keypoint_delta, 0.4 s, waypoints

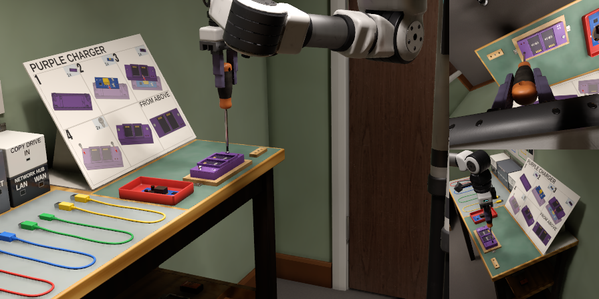R -12 324 1609, -1 100 0, -63 0 -77, 32. Camera 518, -1 29 96, 100 5 0

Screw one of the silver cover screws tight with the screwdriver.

R500492501487499497513499503
